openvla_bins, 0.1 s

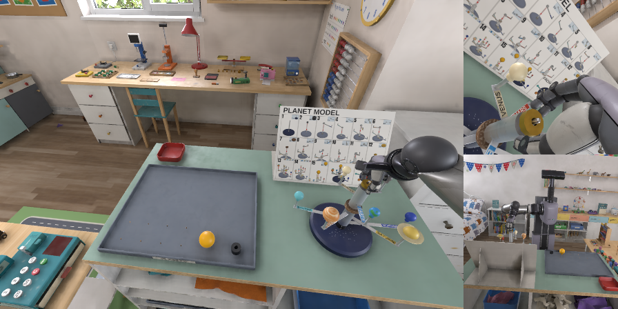R 357 76 534, 0 76 65, 37 -60 71, 34, tips 13 16 105, 20 63 105, 6 62 105, -8 34 54. Base. Head -8 41. Camera 1441, 0 -76 -65

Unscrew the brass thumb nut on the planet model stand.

127 128 128 128 135 133 105 128 128 128 128 128 128 128 128 128 128 128 128 128 128 128 128 128
